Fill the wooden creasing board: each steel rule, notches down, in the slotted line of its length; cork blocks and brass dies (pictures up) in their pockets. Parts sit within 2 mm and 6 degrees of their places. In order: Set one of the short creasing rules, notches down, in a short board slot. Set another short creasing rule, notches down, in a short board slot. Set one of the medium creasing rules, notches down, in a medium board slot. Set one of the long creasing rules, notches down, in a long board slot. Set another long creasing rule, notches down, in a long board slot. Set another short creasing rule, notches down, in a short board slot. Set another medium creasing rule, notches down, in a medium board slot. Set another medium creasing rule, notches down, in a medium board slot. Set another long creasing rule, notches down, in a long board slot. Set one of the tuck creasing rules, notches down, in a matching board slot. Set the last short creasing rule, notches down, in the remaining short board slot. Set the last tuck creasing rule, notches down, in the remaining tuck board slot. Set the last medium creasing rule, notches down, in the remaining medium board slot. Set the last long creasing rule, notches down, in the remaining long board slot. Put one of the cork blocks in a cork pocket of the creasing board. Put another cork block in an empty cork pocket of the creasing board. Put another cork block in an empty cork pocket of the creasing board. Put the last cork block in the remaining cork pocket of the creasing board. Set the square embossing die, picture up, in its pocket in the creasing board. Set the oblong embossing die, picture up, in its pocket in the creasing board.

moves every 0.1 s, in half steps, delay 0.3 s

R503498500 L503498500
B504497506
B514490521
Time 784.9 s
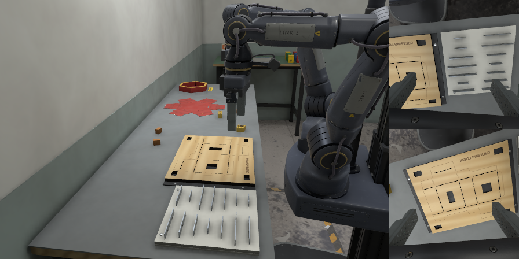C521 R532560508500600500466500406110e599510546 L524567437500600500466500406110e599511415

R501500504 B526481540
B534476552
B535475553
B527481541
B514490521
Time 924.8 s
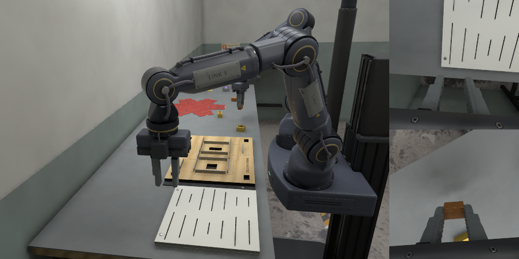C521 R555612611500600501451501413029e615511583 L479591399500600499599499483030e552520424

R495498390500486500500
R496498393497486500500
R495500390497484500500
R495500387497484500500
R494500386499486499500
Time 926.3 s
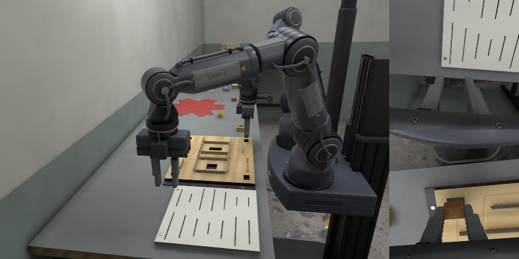C521 R550619537500600500483500401029e593509577 L479591399500600499599500483030e552520424

R501500501
hold
R501502501500498500500
R500504503
R500508503
R501510501
R504512501
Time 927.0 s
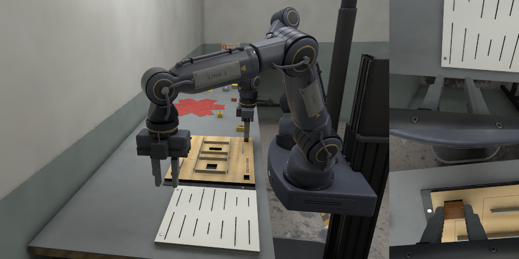C521 R549620537500600500484500401029e592509576 L479591399500600499599500483030e552520424

R504510501
R501512501500500500500
R500512500
R501510501
hold
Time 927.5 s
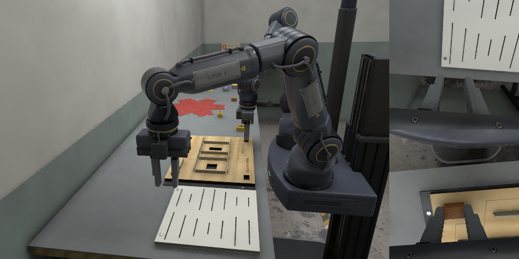C521 R549623537500600500484500401029e589509575 L479591399500600499599500483030e552520424

hold
R501500501
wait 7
R501500501500500500513
hold
hold
hold
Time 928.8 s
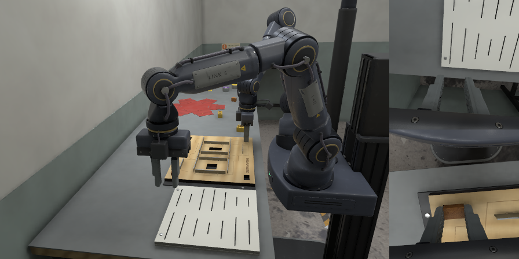C521 R549625537500600500484500401029e588509575 L479591399500600499599500483030e552520424

hold
R503488500
R501474501500500500506
R479462510500504500500
R447460523500508500500
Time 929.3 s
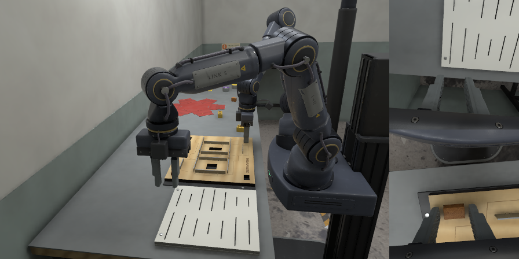C521 R549624537500600500484500401042e588509575 L479591399500600499599499483030e552520424

R416466535500510500500
R402482541500510500500
R396494541500510500500
R392498543500512500500
R392500543501512501500
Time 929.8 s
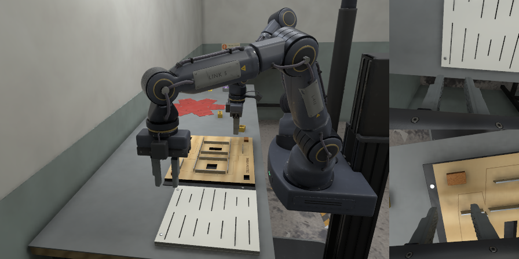C521 R534616543501600500478500402048e587510576 L479591399500600499599500483030e552520424

R393500544500512503500
R395500543500510503500
R395498543501510501500
R395500543501512501500
R392500543499512501500
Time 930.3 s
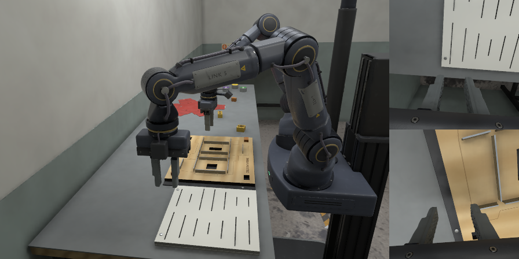C521 R506616554500600500468500405048e569516575 L479591399500600499599500483030e553520424

R393500541499510501500
R395498543501510501500
R393498544501512501500
R392500543500512503500
R402504538500510503500
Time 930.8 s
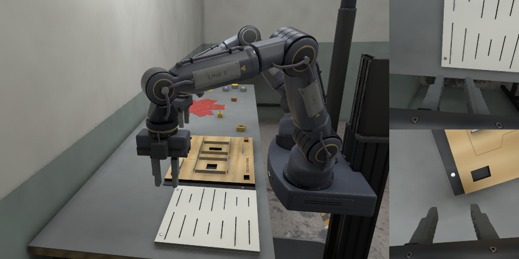C521 R478616565501600500459500409048e550529574 L479591399500600499599500483030e553520424

R411510534500510503500
R438514526
R466518515501504501500
R487514507
hold
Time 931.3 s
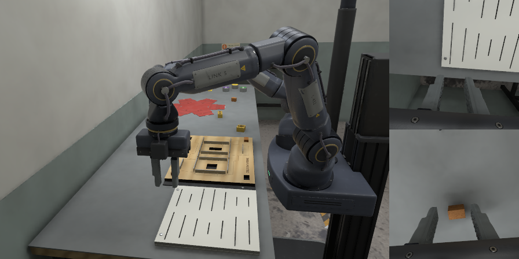C521 R455618574501600500451500413048e532550571 L479591399500600499599500483030e553520424

hold
R503498500499500501500
hold
hold
R501506501500496500500
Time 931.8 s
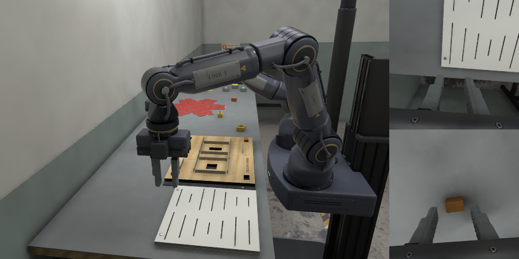C521 R453620575500600500451500413048e531553571 L479591399500600499599500483030e553520424

R503518500500490500500
R503526500500490500500
R503524500500494500500
R501516501
hold
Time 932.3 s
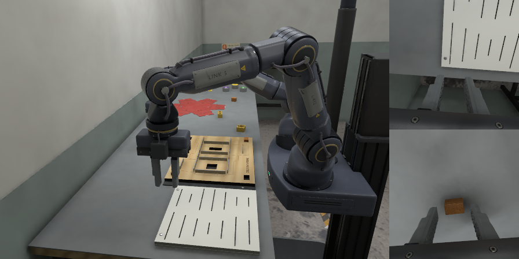C521 R453623574500600500455500411048e531554571 L479591399500600499599500483030e553520424

R501500501
R503498500499500501460
R503498500500500500460
R503498503500500500460
hold
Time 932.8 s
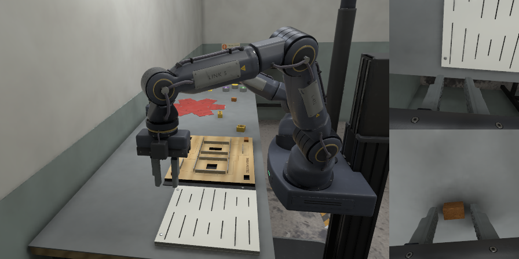C521 R453626574500600500456500410048e530555572 L479591399500600499599500483030e553520424

hold
R503498500500500500463
hold
R503490500
R503474500
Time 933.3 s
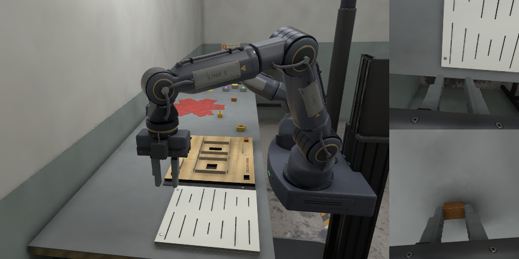C521 R453626575500600500456500410029e530555572 L479591399500600499599500483030e553520424

R514452491499496501500
R532436478500490500500
R555442461500484500500
R576460448500482500500
R588480438500482500500
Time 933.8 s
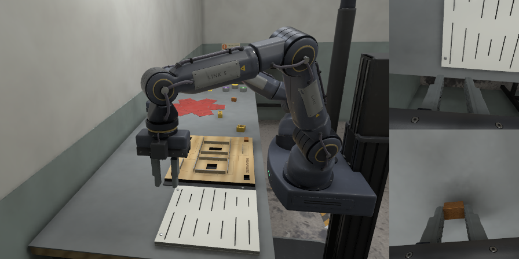C521 R455618572500600500459500409029e533549571 L479591399500600499599499483030e553520424

R592492434500482500500
R592502434499482499500
R590506436499484499500
R580514444499484499500
R564526457500486500500
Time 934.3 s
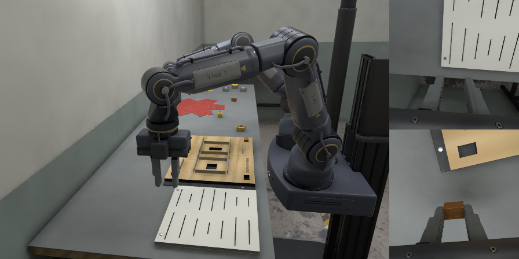C521 R476612557499600500474500404029e549528570 L479591399500600499599499483030e553520424

R541534472500490500500e506496503
R520532488
R506522500
hold
hold
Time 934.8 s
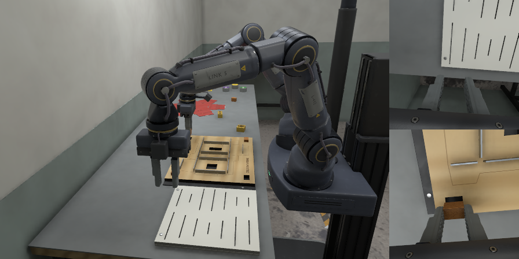C521 R489619547500600500484500401029e555523570 L479591399500600499599500483030e553520424

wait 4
R503498503
hold
hold
R501498501
hold
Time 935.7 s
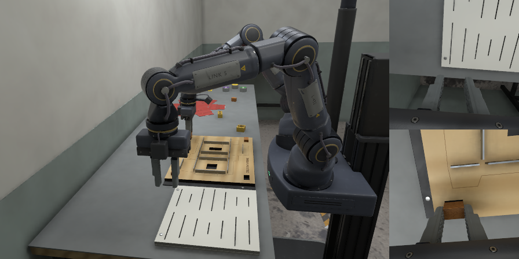C521 R489620547500600500484500401029e555524570 L479591399500600499599500483030e553520424

R501500501
R500504500
R500506500
R501508501
R503510503
R501512501
R501512501
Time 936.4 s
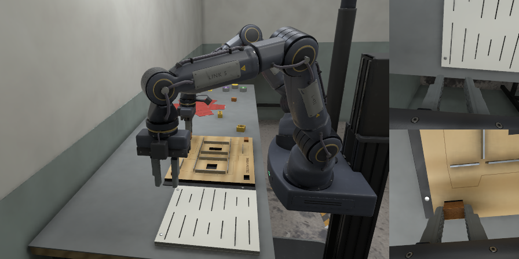C521 R489621547500600500484500401029e554524570 L479591399500600499599500483030e553520424

R501512501
R501510501
R501508501
hold
hold
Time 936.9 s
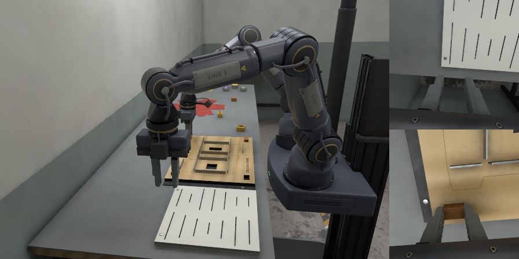C521 R489624547500600500483500401029e553525570 L479591399500600499599500483030e553520424

R501498501
hold
hold
hold
R501498501500500500513
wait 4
R504484501
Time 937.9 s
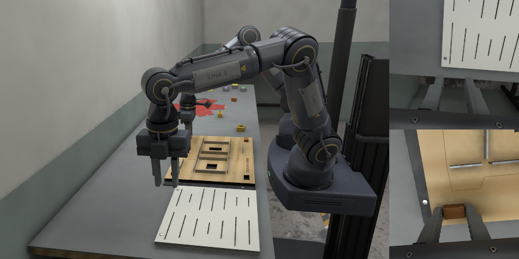C521 R489625547500600500483500401042e553525570 L479591399500600499599500483030e553520424

R506468508500500500494
R518456537500502500500
R531458569500504500500
R544472595500508500500
R548486605500508500500
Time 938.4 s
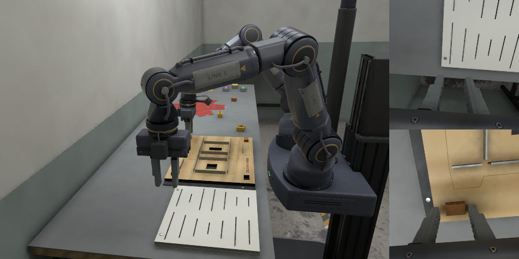C521 R490619549500600500483500401042e556523571 L479591399500600499599500483030e553520424

R551496608500508500500
R550498607500506500500
R551498611500506500500
R548498608500506500500
R550500610501508499500
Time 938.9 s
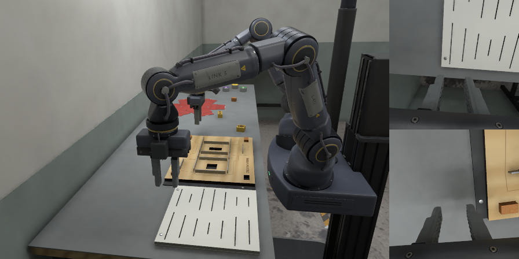C521 R502616575500600500477500403036e570518582 L479591399500600499599499483030e553520424

R548500605501508499500
R551500608501508499500
R550498607500508500500
R548498605500508500500
R548498608500506500500
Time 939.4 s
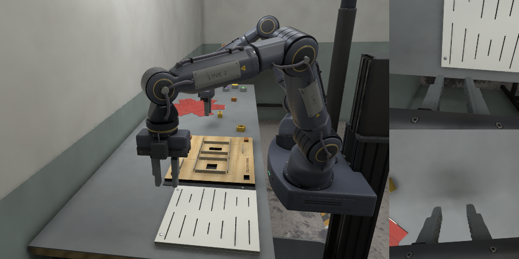C521 R515616603500600500471500404036e580517589 L479591399500600499599500483030e553520424

R550500610500506500500
R550498607500508500500
R550500607500508500500
R550500607503508500500
R548500605503506500500
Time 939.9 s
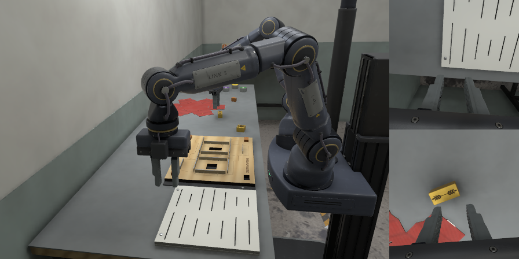C521 R527616631500600499465499406036e585518595 L479591400500600499599500483030e552520424

R548498605500506500500
R550498607500508500500
R550500607500508500500
R548500608501506501500
R550500610501506501500
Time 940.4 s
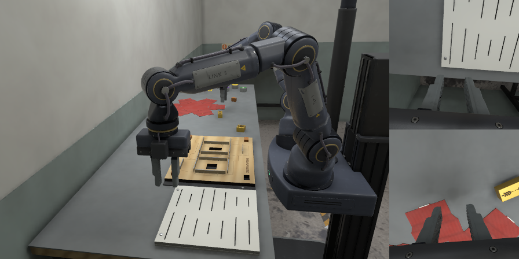C521 R539616658500600499459499409036e584524603 L479590400500600499599500483030e552520424

R550500607501508499500
R550502604501508499500
R542506591501506501500
R535512576501506501500
R522516549
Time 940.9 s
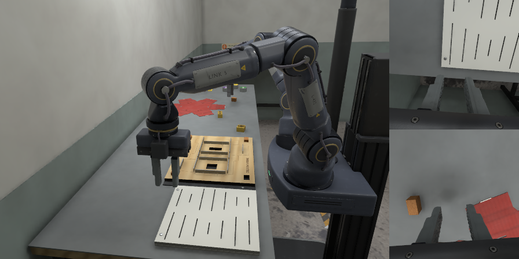C521 R552616686501600499453500412036e582537617 L479590400500600499599500483030e552520424

R512518525
R504510507
hold
hold
R501498499
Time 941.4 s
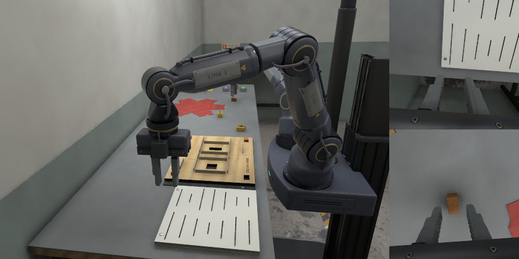C521 R557620698500600500451500413036e582548625 L479590400500600499599500483030e552520424

hold
hold
hold
R501498496
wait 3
R503510500
R504522501500498500500
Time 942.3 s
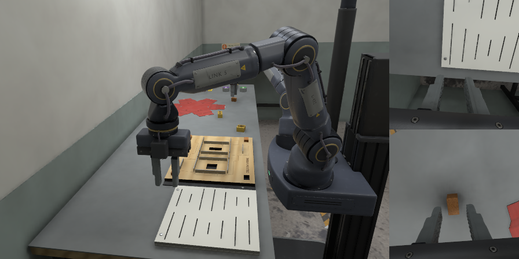C521 R557620697500600500451500413036e582548624 L479590400500600499599500483030e552520424

R503526500
R503522500500498500500
R501512499
hold
hold
R501498499500500500464
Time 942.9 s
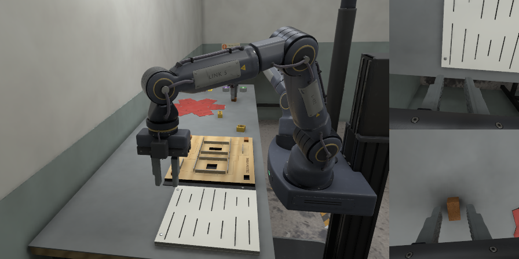C521 R558625698500600500452500412036e582549625 L479590400500600499599500483030e552520424

hold
hold
hold
hold
hold
R501494499
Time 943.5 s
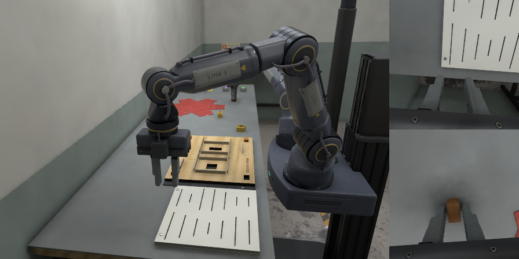C521 R557626698500600500452500412017e582550625 L479590400500600499599500483030e552520424

R501480499
R501462493500502500500
R500442469500508500500
R498434439500512500500
R494446408500516500500
R494474391500516500500
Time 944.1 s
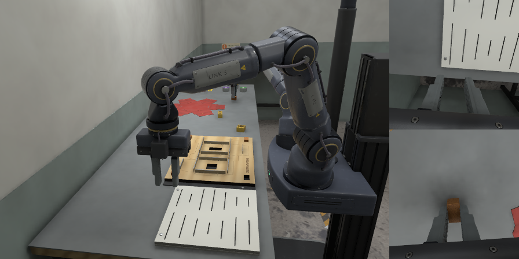C521 R557621697500600500451500413017e582545623 L479590400500600499599500483030e552520424

R493490381500518500500
R492496378500518500500
R492498378497518500500
R492500378497516500500
R493500381497516500500
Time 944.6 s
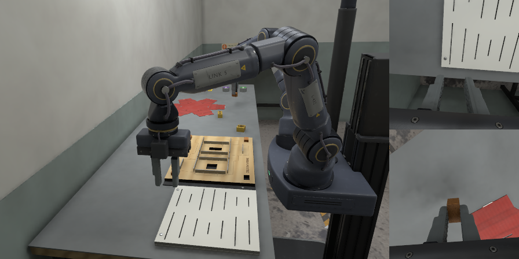C521 R555612669500600501437501422017e589523604 L479590400500600499599500483030e552520424

R493500381500518500500
R491498380500518500500
R493498381500516500500
R491498380497518500500
R493500381497518500500
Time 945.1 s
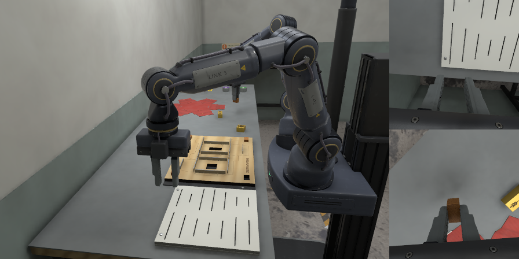C521 R553612641500600501427501431017e600513590 L479590400500600499599500483030e552520424

R493500381497518500500
R493498381500518500500
R493498381500518500500
R493498384499518501500
R491500383497518500500
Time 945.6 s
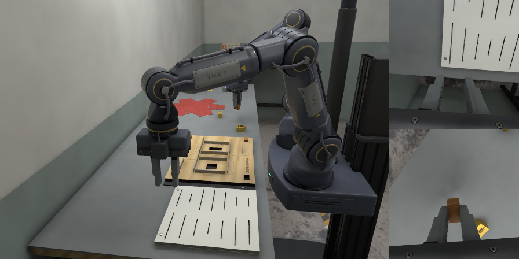C521 R550612610500600500418500443017e611510583 L479591400500600499599499483030e552520424

R491500380497518500500
R493500384499518499500
R493498381499518501500
R491498380499518501500
R491500383497518500500
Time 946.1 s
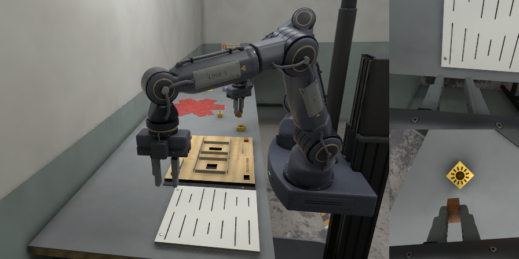C521 R547612577500600500409501458017e612510583 L479591399500600499599500483030e552520424

R491500383497518500500
R490500381497518500500
R491498380499518501500
R491498383500518500500
R491500380499518499500
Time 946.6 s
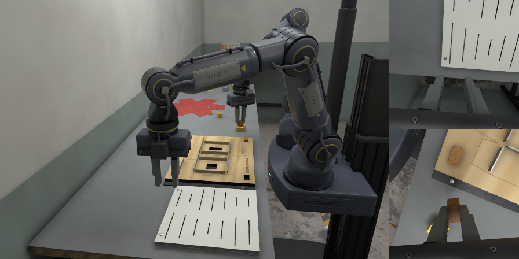C521 R545612550500600500404500471017e599510583 L479591399500600499599500483030e552520424

R490500381497518500500e416508452
R491500380499518501500
R491498383499518501500
R493498381499518501500
R491498383497518500500
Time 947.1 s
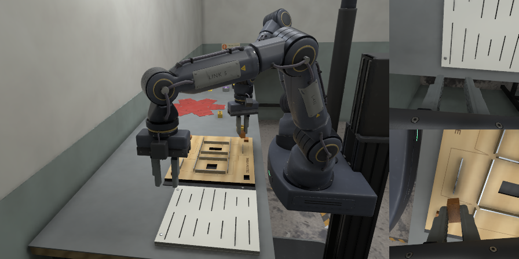C521 R542612519500600500401500486017e578511571 L479591399500600499599500483030e552520424

R491500383497518500500
R491500383499518501500
R493502384500518500500e480522397
R493506387500516500500e500520388
R494518402499514501500e514520394
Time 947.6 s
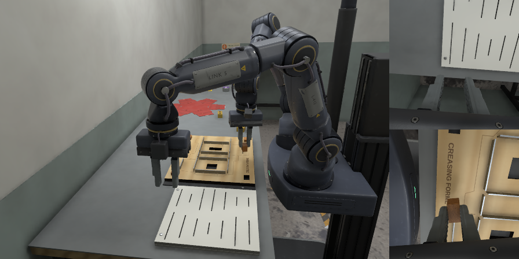C521 R540612488500600500400500502017e565515549 L479591399500600499599500483030e553520424

R496530424499512501500e518522409
R498534456499508501500e517518436
R498528484499504501500e514508463
R500516500e510502484
hold
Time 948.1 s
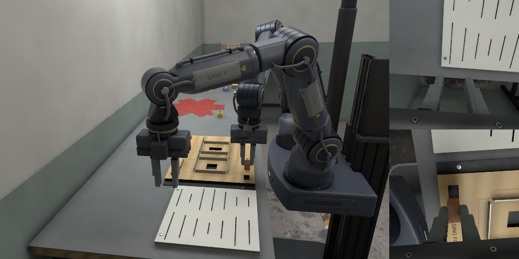C521 R537618462500600501401500516017e568521524 L479591399500600499599500483030e553520424

R503500503
hold
hold
hold
R503498503
R503498506
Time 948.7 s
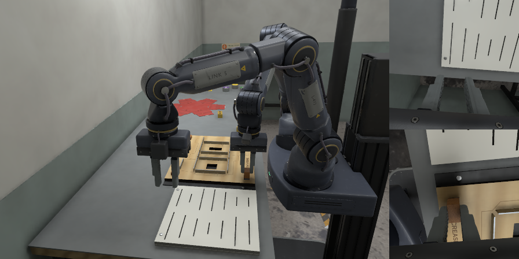C521 R537620462500600500401500516017e569521522 L479591399500600499599500483030e553520424

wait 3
R503500500
R503502500
R501504501e506500491
R501506501e507500490
R501510501e504502490
